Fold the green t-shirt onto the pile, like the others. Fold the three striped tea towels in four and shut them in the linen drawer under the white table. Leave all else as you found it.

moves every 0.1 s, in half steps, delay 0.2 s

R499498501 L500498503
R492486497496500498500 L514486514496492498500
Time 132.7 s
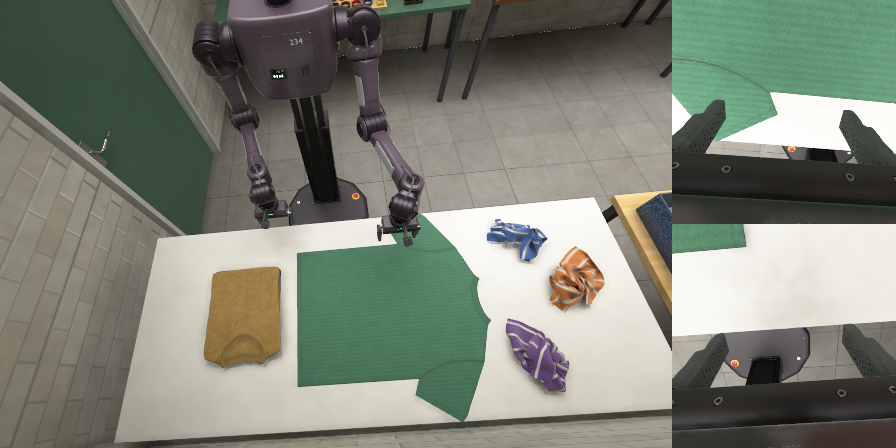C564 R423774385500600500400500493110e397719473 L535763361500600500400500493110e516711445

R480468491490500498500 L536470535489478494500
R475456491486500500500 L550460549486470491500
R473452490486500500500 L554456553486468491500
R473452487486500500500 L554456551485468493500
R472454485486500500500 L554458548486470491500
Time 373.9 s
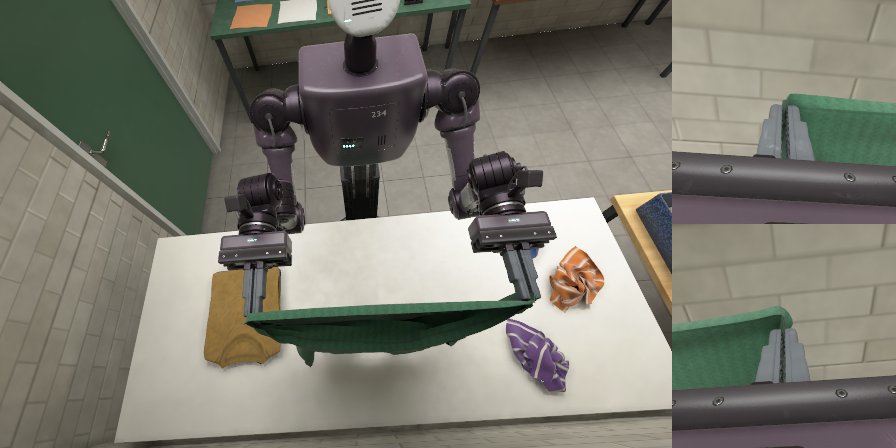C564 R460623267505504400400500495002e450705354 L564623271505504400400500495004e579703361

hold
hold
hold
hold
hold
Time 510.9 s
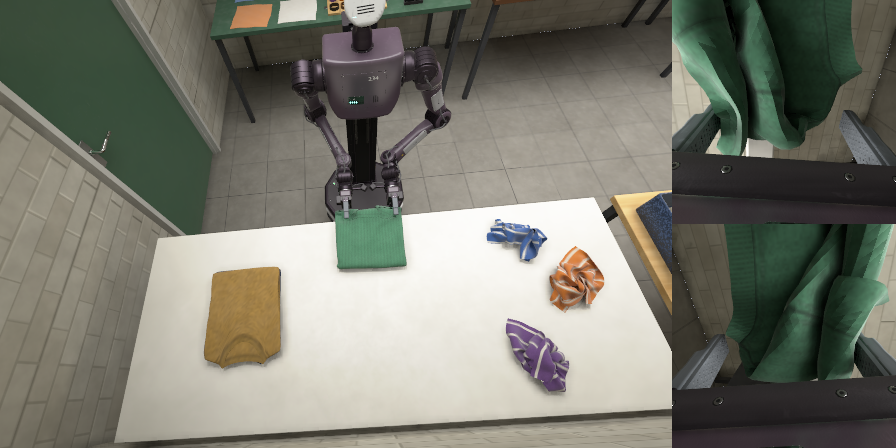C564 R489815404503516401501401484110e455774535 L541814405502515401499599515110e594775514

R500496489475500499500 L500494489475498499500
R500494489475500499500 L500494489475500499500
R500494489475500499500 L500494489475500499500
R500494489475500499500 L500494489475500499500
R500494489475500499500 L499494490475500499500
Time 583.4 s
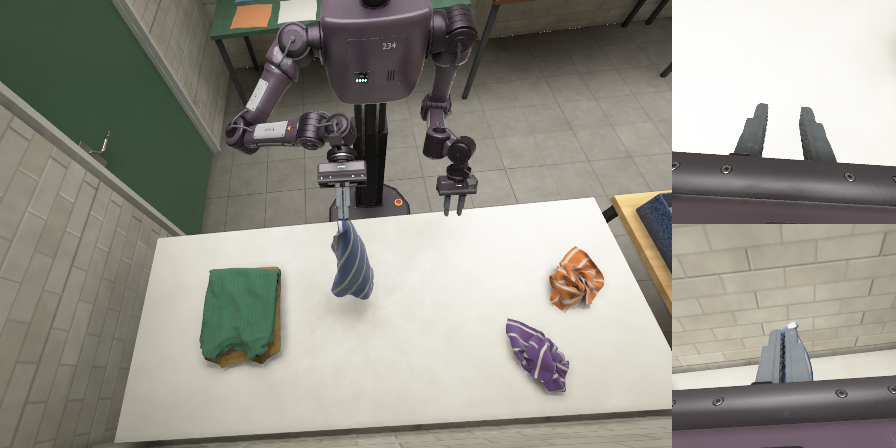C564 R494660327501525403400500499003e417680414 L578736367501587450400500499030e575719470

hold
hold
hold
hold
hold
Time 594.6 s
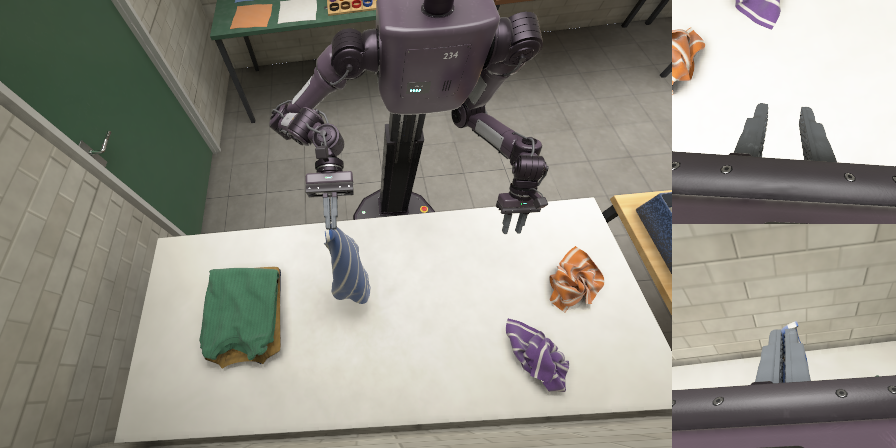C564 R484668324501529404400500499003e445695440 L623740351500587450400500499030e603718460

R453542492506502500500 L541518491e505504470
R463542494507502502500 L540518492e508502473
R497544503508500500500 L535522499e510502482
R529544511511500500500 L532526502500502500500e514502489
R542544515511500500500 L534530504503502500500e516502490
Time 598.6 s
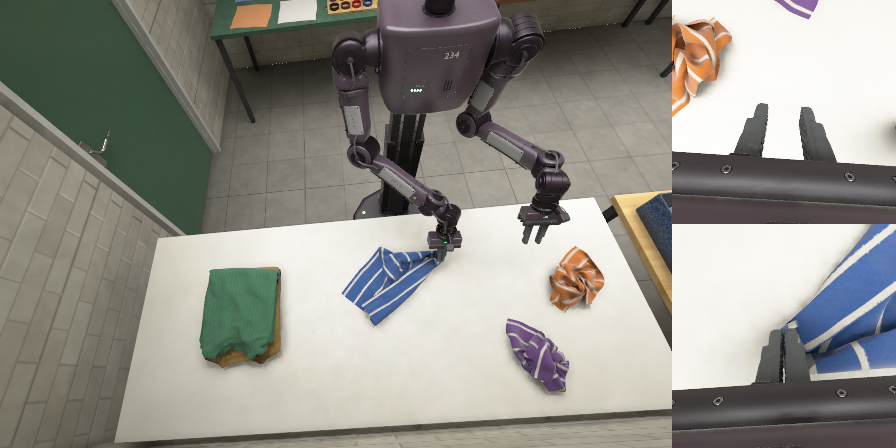C564 R579797351500594465400500500003e508713419 L643755348500588453400500500030e605719451

hold
hold
hold
hold
R499498501
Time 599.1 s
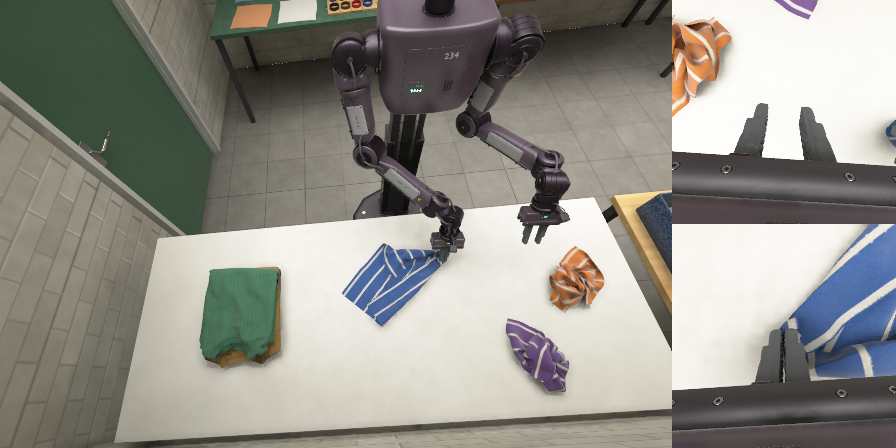C564 R581800352500594465400500500003e513712418 L643755348500588453400500500030e605719451

R497498500
hold
hold
hold
R499498501500500500526
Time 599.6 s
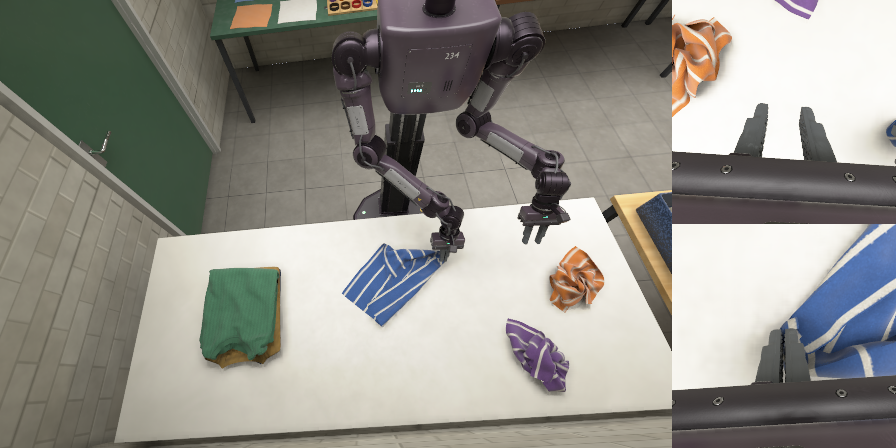C564 R581800352500594465400500500003e513712418 L643755348500588453400500500030e605719451

hold
hold
hold
hold
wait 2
R493480501500494503500
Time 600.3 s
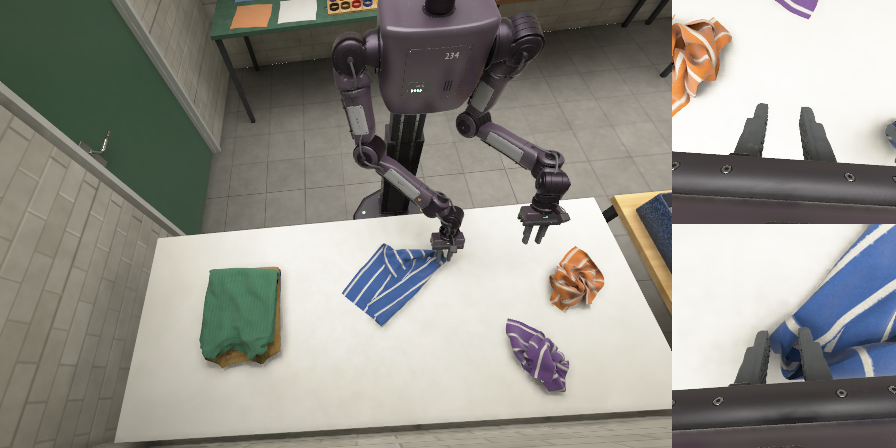C564 R582800351500594466400500500029e513712418 L643755348500588453400500500030e605719451

R486452503500484506500
R480436502501480507500
R477434502501480507500
R472448499500476508500 L484502501501500499500
R458470493501470510500 L467508501504500499500
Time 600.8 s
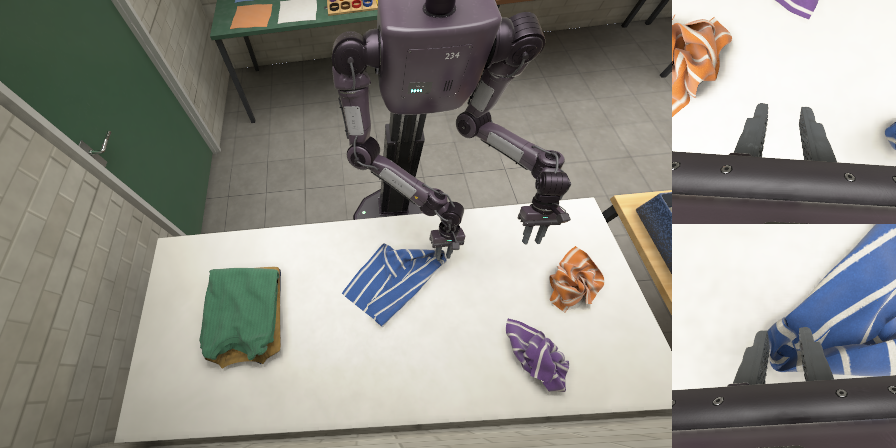C564 R580793351500594466400497492029e506713418 L643755348500588453400500500030e605719451

R449484488503468511500 L458512502506498500500
R447488488503468511500 L455512502
R447488488504466510500 L452512502504500499500
R447486488504466510500 L452512502506502500500
R447486488501466510500 L455514502506500500500
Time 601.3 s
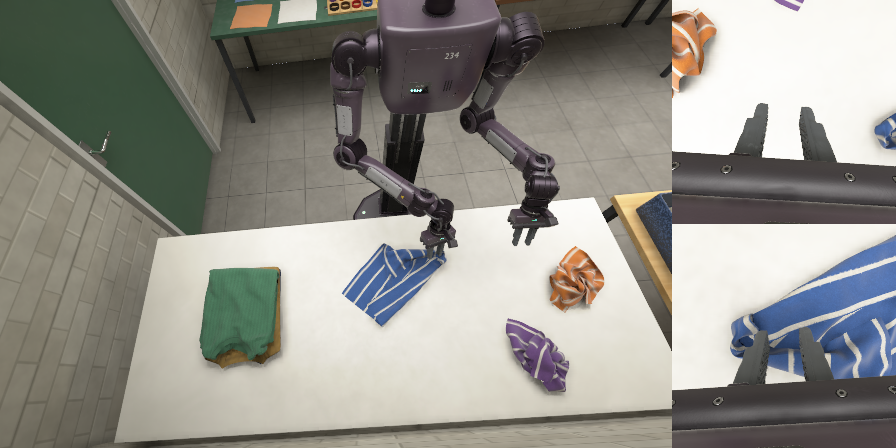C564 R569783349501594467407489466029e496713419 L636758348500590456400500499030e610719456

R447488488501468510500 L455514502
R447488488503468511500 L453514503503500500500
R448486489504468510500e478492491 L453512503506500500497
R448486489504468510500e479492490 L455512502506500500500
R445486486503468511500 L453512500504500502500
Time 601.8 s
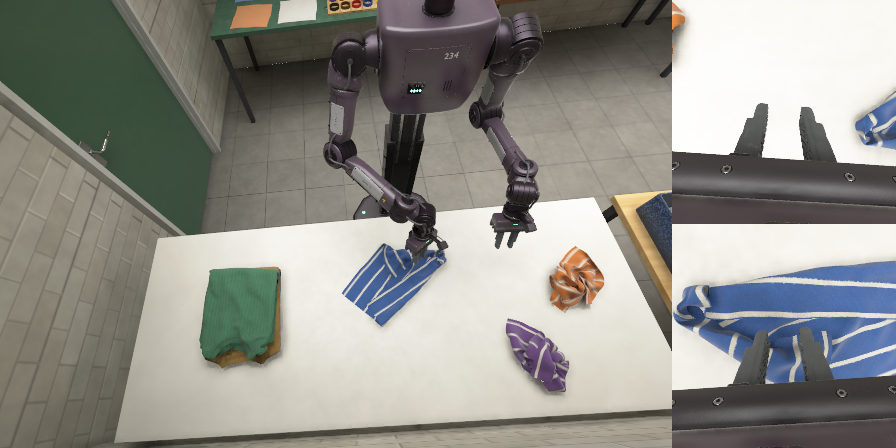C564 R553779345501595470427481435029e487713420 L622762348501592460400500499030e618718459

R447488488501468510500 L453512500506500500500
R447486488503466509500 L455514502
R448486489504466510500 L456514503504502499500
R449486488503468511500 L455512502506500500500
R449486488503468511500 L453512500504500502500
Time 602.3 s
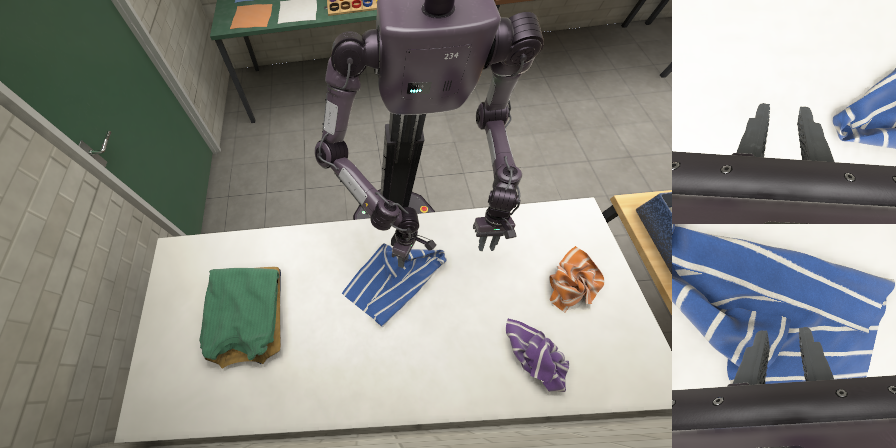C564 R539776341502596473453477415029e481710418 L609766348501594465400501499027e623718456

R447486488503468511500 L455512502504500502500
R459492489503468509500 L459512503506500500500
R478502491504468507500 L466510505506500500500
R489506494506470506500 L473510507506500500500
R494508494506470506500 L476510507
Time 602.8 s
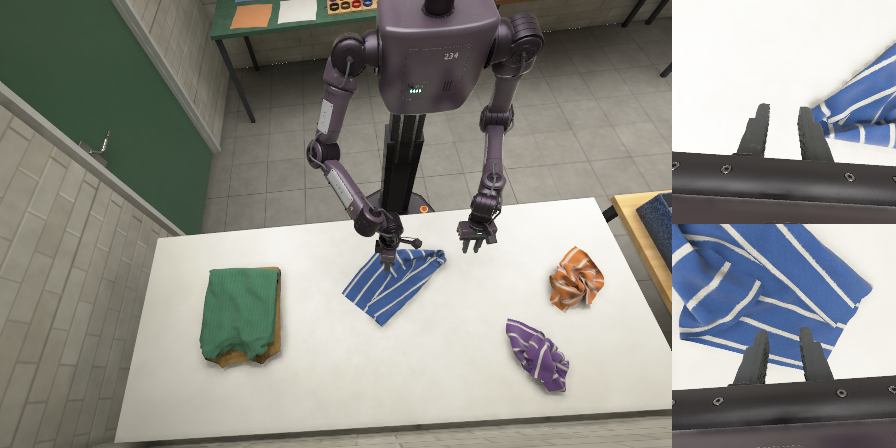C564 R525773338500597476485476404029e474706414 L597770348501595470400501499027e624718451

R493508493506470506500 L476510507504500502500
R490506493504470507500 L473510507506500500500
R492506494504470507500 L473508507506500500500
R492508494506470506500 L473508507506502500500
R493506493506468506500 L473510507506500500500
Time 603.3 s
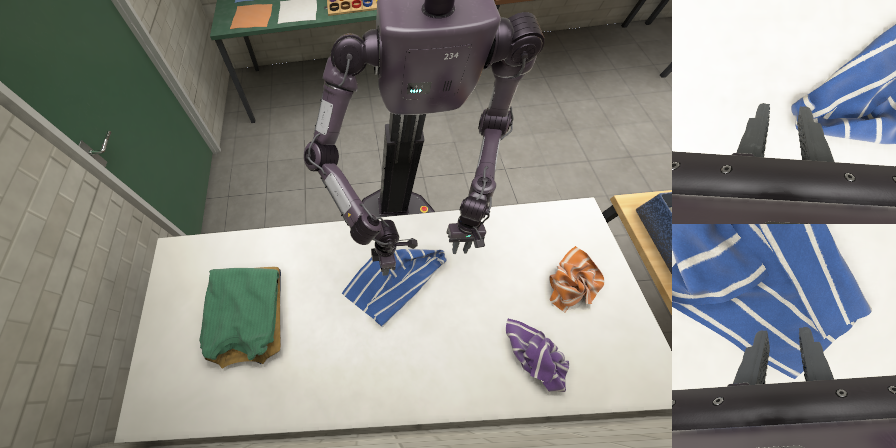C564 R522775335500598481515481403029e474702408 L589773349501597475400501499027e623719447

R492506494506468506500 L474510508506500500500
R493504496503478503500 L482506504
hold
hold
L501498504
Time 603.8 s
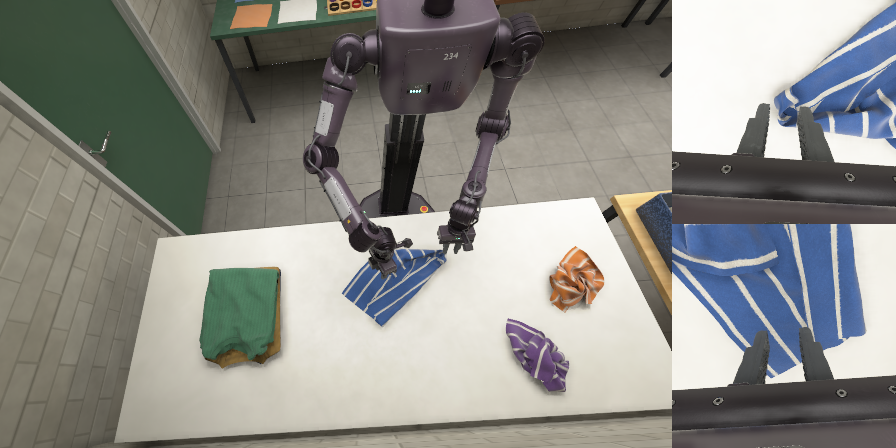C564 R520777333500599486542487410029e474699403 L582776350501598479400501499027e620719444

hold
hold
hold
R503500503
hold
R503498503
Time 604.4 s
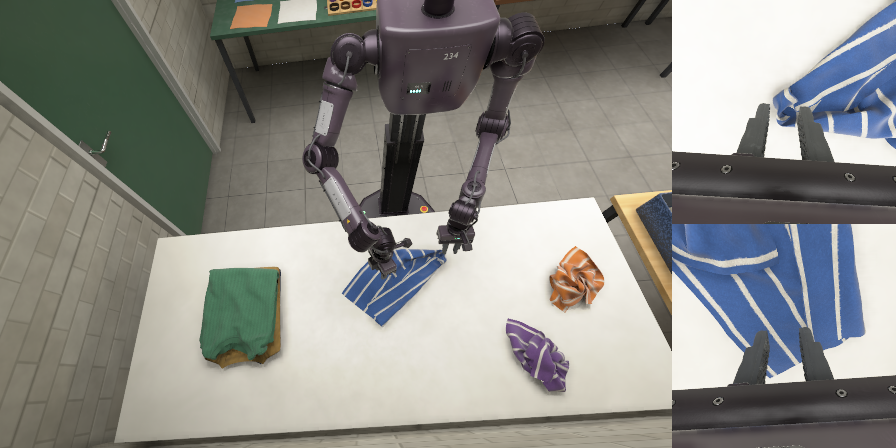C564 R520777333500599486542487410029e474699403 L582776350501598479400501499027e620719444

hold
hold
B500499500
B501493500
B503482500
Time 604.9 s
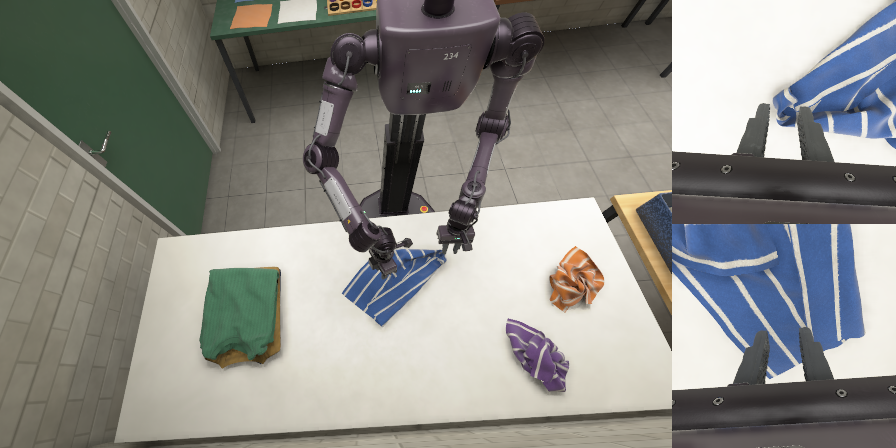C564 R520778333500599486542487410029e474699403 L582776350501598479400500499027e620719444

B505469500
R490502501500500500500 B506459500
R487502501 B507452500
B508448500
B508446500
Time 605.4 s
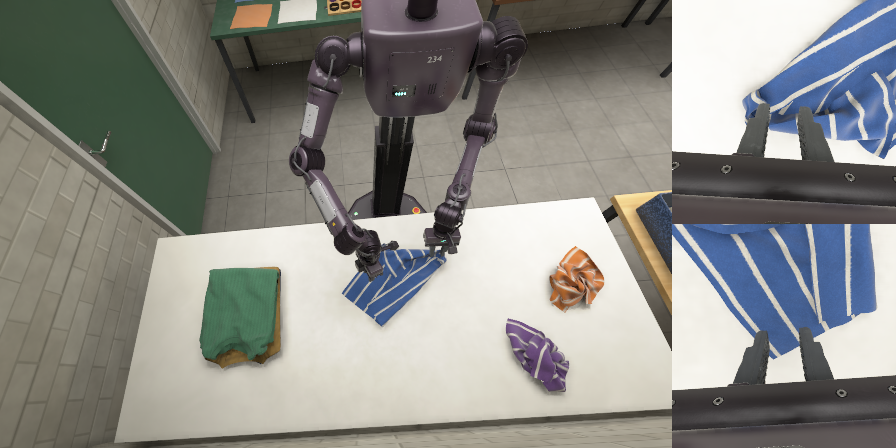C564 R509777331500599486543487410029e462699401 L571776348500598479400500499027e608719442

B507449500
B507453500
B506461500
B504471500
B502482500
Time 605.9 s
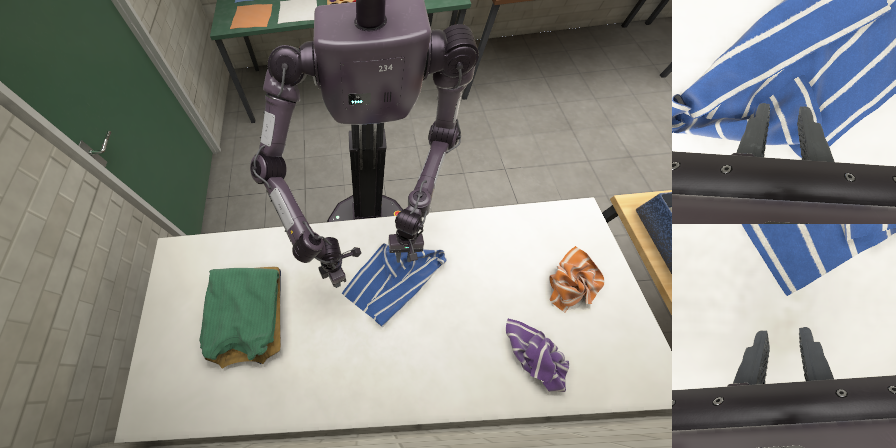C564 R476778326500599486543487410029e433699396 L538776344501598479400501499027e579719438

hold
hold
hold
hold
hold
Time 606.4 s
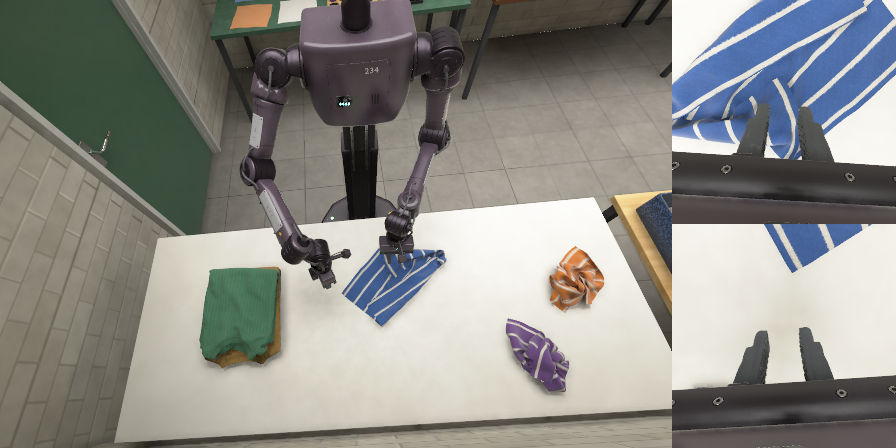C564 R471777325500599486543487410029e425699395 L533776343501598479400500499027e570719437

hold
hold
hold
hold
hold
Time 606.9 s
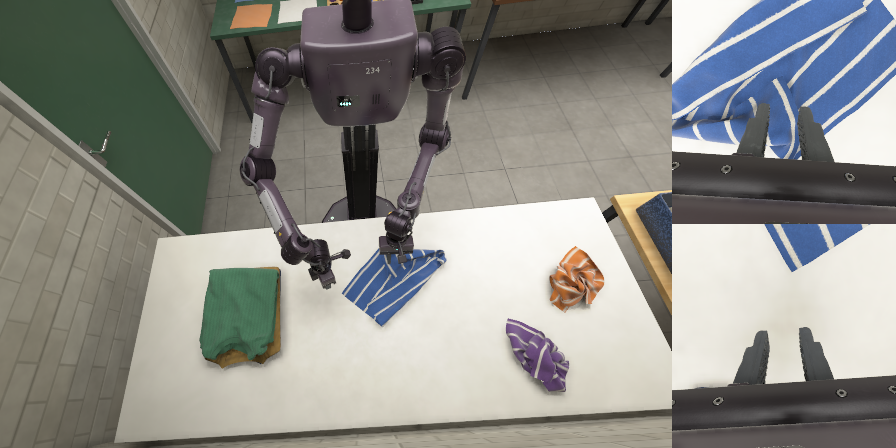C564 R470778325500599486542487410029e425699395 L532776343501598479400501499027e570719436

R518512499504488502500 L506514503506486503500
R534528498507476502500 L510530502511472503500
R540532495507472502500 L511536500514468503500
R540532495508472503500 L511536500513468505500
R541530497510472502500 L513534502511468503500
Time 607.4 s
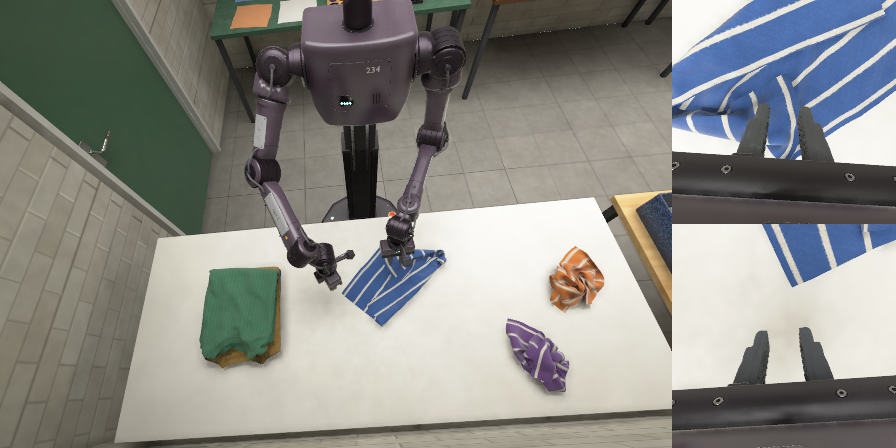C564 R475782324500599490553491416029e429698392 L534781343502599485401499486027e568719435

R541530497510472502500 L513534505511468503500
R540530498507472502500 L510534504513468505500
R535528496507474502500 L510534502511470503500
R520530500504484502500 L504530502507482502500
R506530503 L501528501
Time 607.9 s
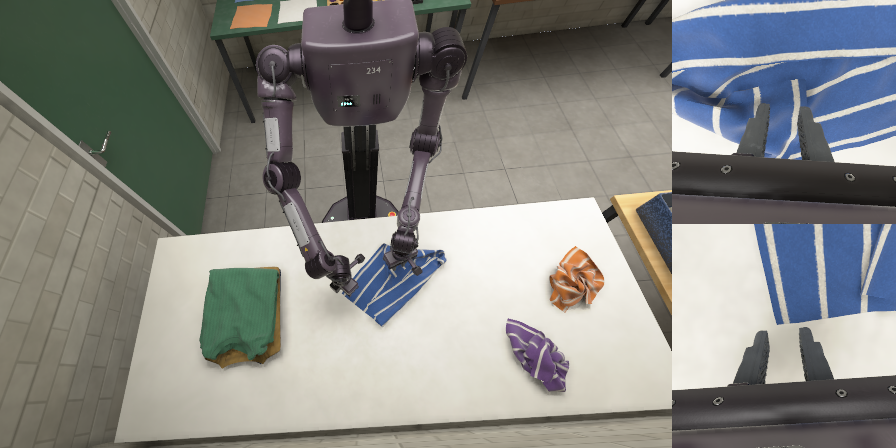C564 R486792323500600499574499433029e445694384 L537791343500600498410499456027e561719431

R498532504 L500526503
R499530501e547490500 L498526504
R500528503e547490500 L500526503
R498528507e541490499 L501524501
R500516506e525494501 L500514500
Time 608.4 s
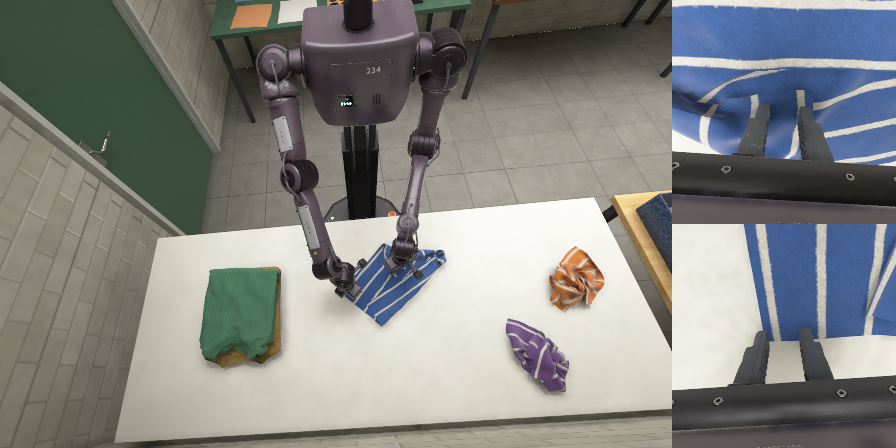C564 R488801322500600500577500436029e460691382 L537799343500600500413500451027e559718428

hold
R497496506
hold
hold
R498494504500500500497
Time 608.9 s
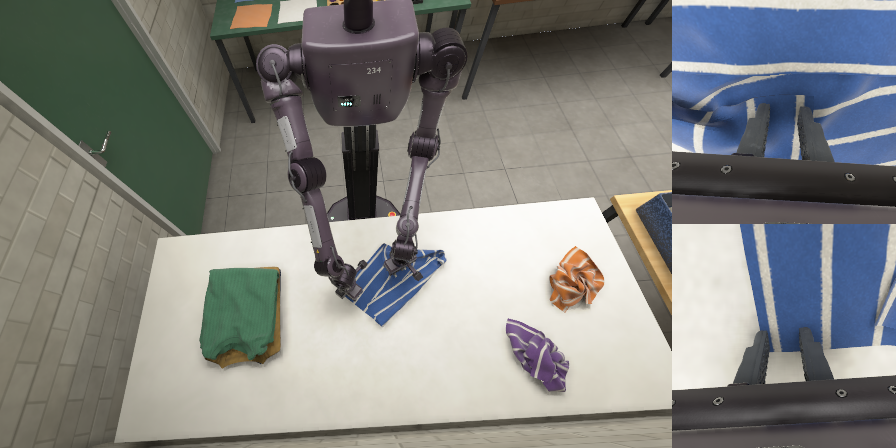C564 R488804322500600500577500436029e465690382 L537802343500600500413500451027e559718426

hold
R500496506
R498498507 L500502503
R498500507 L500504503
R498500507 L500504503
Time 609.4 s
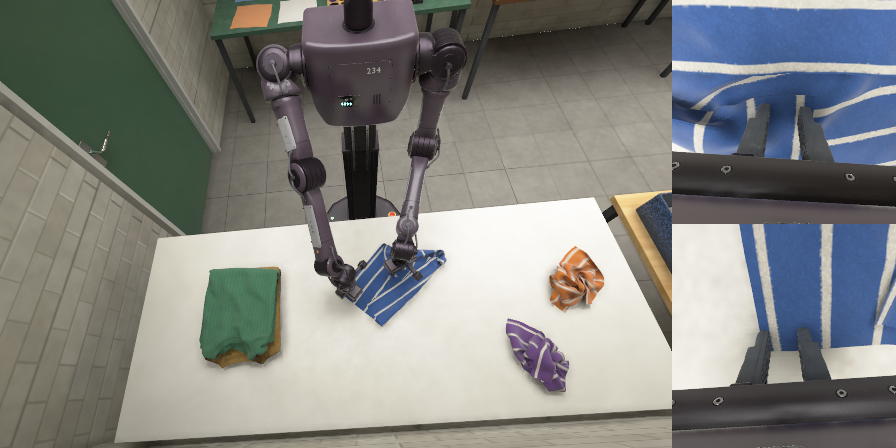C564 R488805322500600500577500436026e465690382 L537802343500600500413500451027e559718426

R498500507
L500504500
L500504500
L500504500
hold
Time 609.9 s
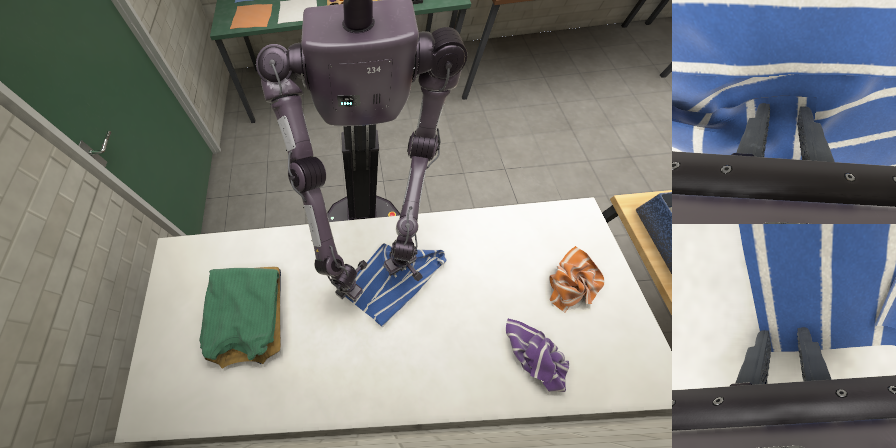C564 R488805322500600500577500436026e465690382 L537804343500600500413500451027e558718426

R497498508 L499502501
L500504503
hold
R498498507500500500494 L500502503500500500493
R498500507
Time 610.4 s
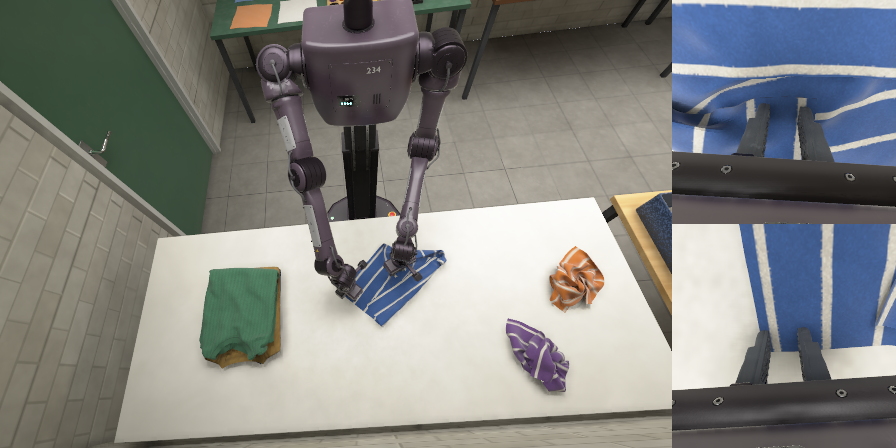C564 R488805322500600500577500436026e465690382 L537805343500600500413500451027e558718425

hold
hold
hold
L500504503
R498498507500500500492 L500504503500500500492
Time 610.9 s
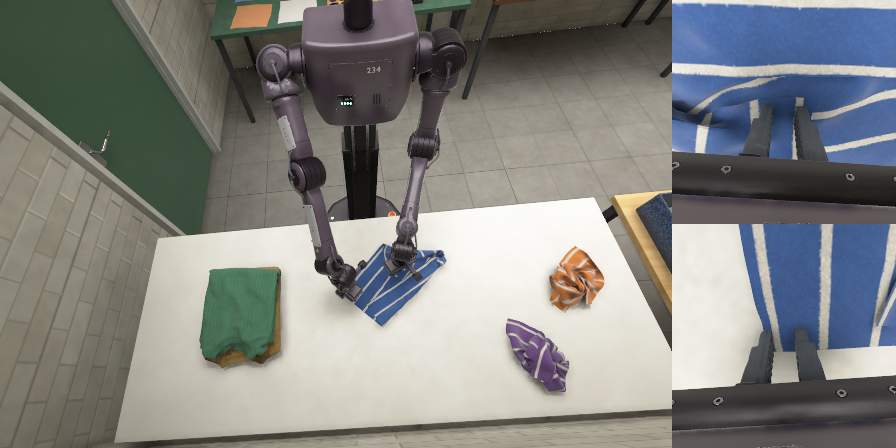C564 R488805322500600500577500436020e465690382 L537805343500600500413500451020e558718425

hold
R497500506 L500502503
hold
hold
hold
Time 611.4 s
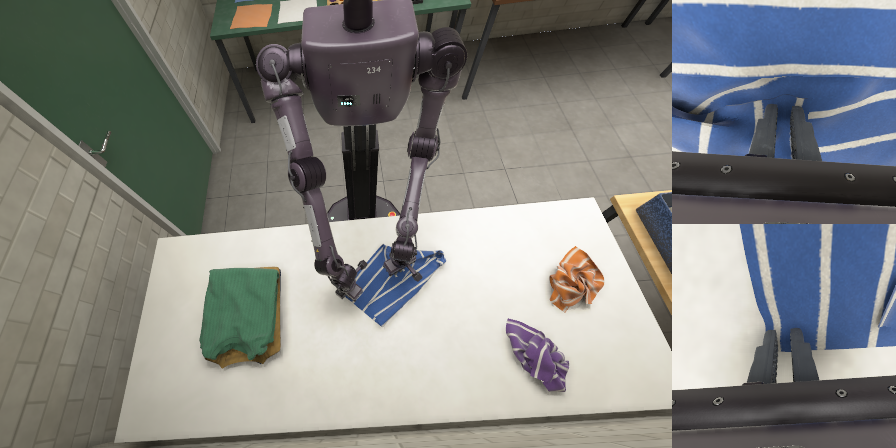C564 R488805322500600500577500436012e465690382 L537805343500600500413500451013e558718425

R498500507500502500495 L500502503500500500495
hold
L500502503500500500495
hold
R498500507500500500497
L500502503500500500497
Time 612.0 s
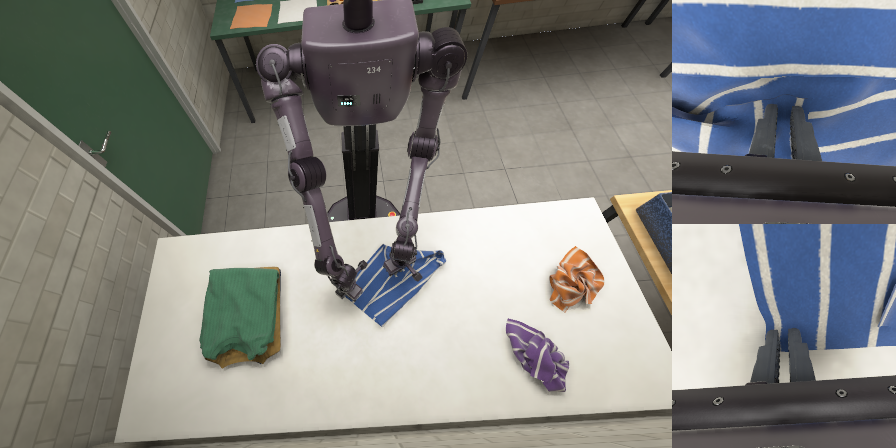C564 R488805322500600500577500436005e465690382 L537805343500600500413500451013e558718425

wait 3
L500502503500500500497
hold
hold
R496478504499500499500e472510502
R493466510499500499528e442522506
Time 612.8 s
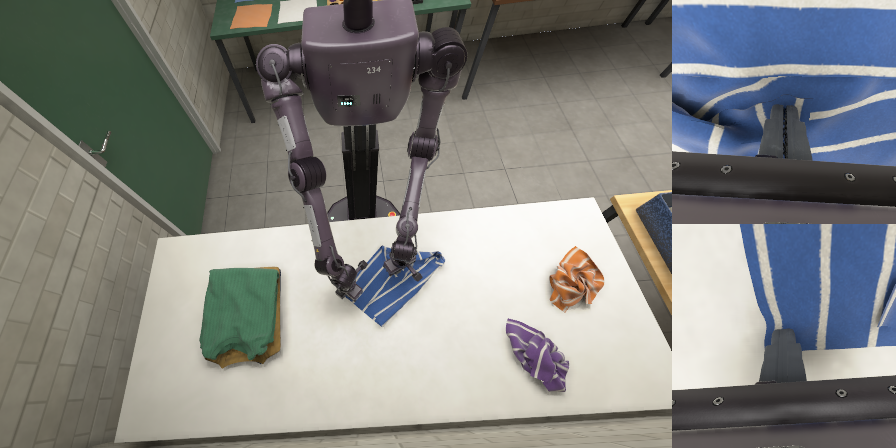C564 R488805322500600500577500436000e465690382 L537805343500600500413500451002e558718425

R493476515e457518505 L500502503
Re490504501
hold
R501496504501498501500
hold
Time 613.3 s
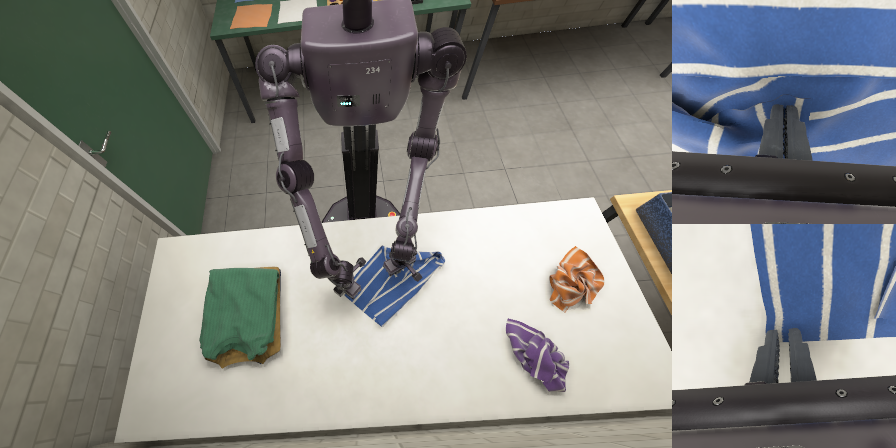C564 R487800323500600499577499436017e456694384 L537805343500600500413500451002e558718425

R498498504500500500500
R498498504
hold
hold
hold
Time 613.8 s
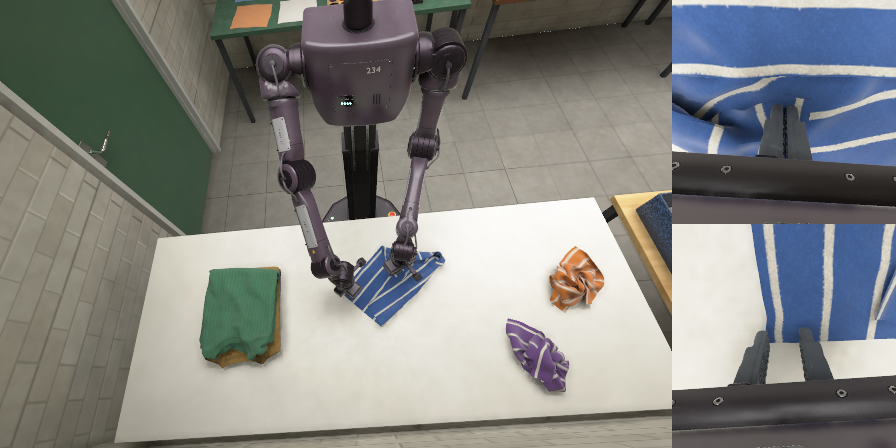C564 R487801323500600500577500436028e457693383 L537805343500600500413500451002e558717425

hold
hold
R497494506
hold
hold
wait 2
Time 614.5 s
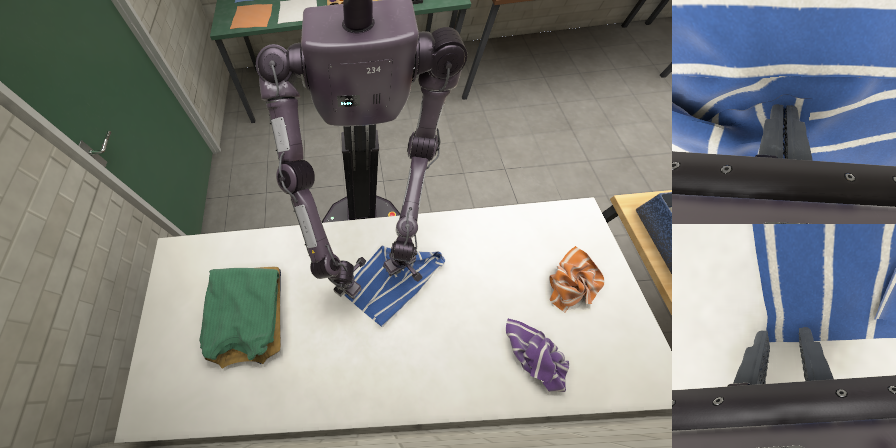C564 R487800323500600500577500436028e456693383 L537805343500600500413500451002e558717425

hold
R498496504e493508501
Re486518503 Le500512497
R498496504e484522501 L501500504e501520501
Re483526500 Le503526503
Re482532498 Le501532504
Re483534497 Le501536504
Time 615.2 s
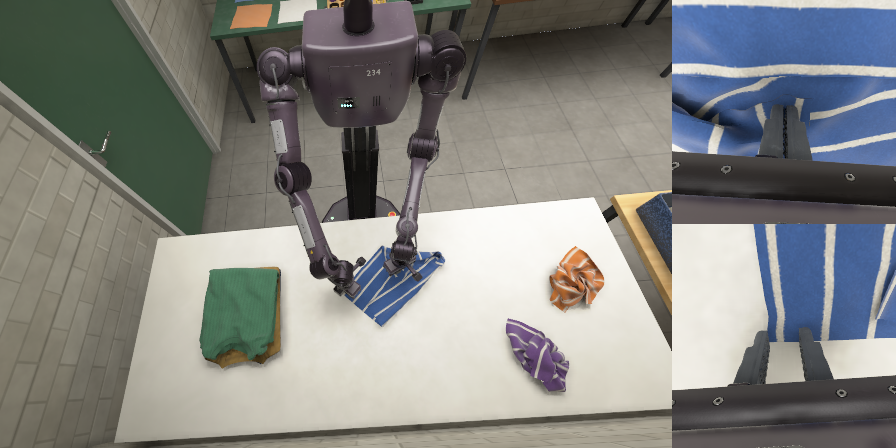C564 R487800323500600500577500436028e453697384 L537804343500600500413500451002e559720426

Re486534497 Le503538503
Re489534497 Le501540501
Re490532496 Le500538500
R500498503e493528496 Le500534500
Re496524496 L501502504e500530497
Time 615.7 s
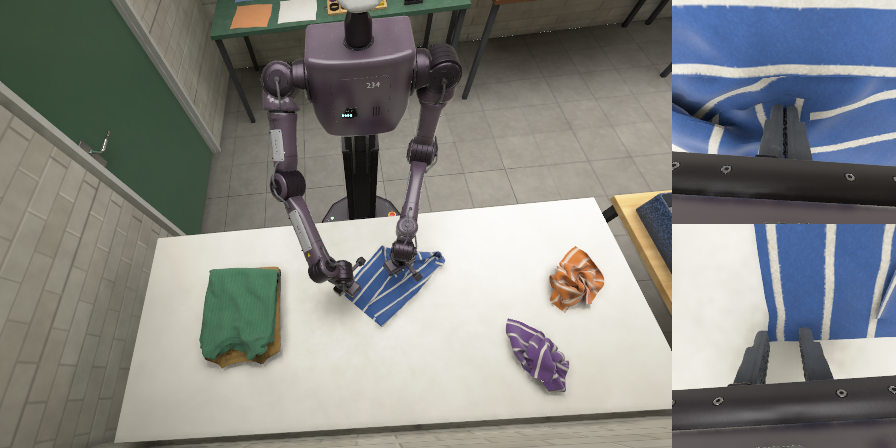C564 R487800323500600500577500436028e447708385 L537805343500600500413500451002e560731429

R500500503e500518494 Le500522497
Re502512496
hold
hold
hold
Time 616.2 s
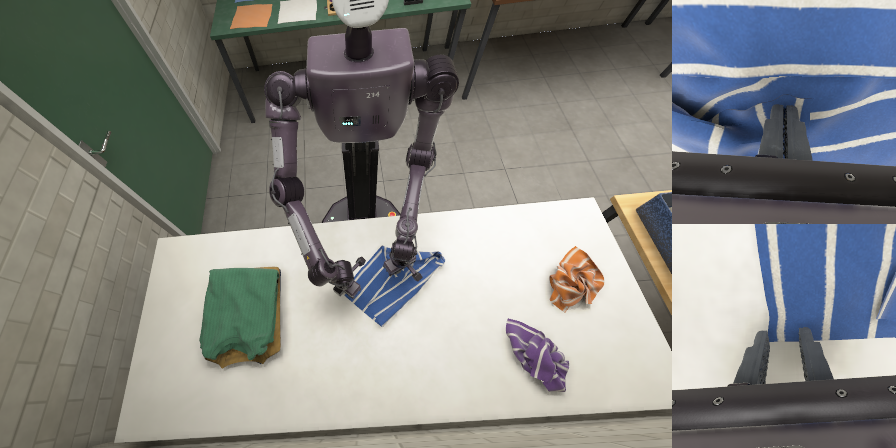C564 R487800323500600500577500436028e445715385 L537805343500600499413499451002e560738430

hold
R501508501
R501518501
R501520501
R501518501
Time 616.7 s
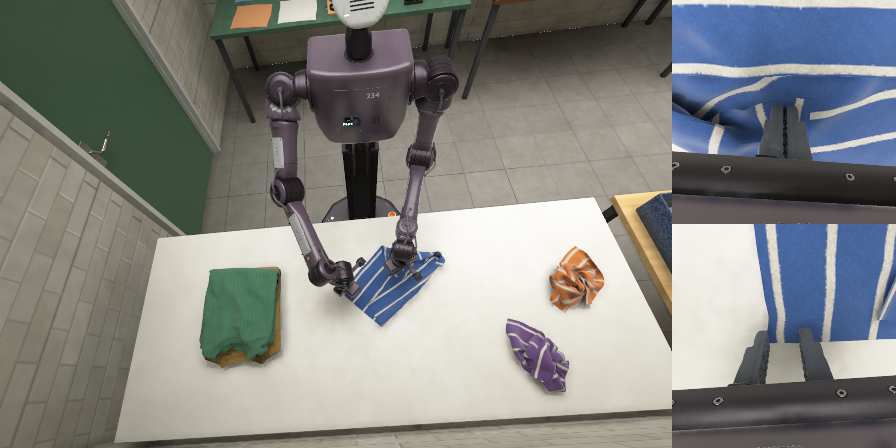C564 R487801323500600500577500436028e445715384 L537805343500600500413500451002e560739431

hold
hold
R500498503
R500500503500502500500
hold
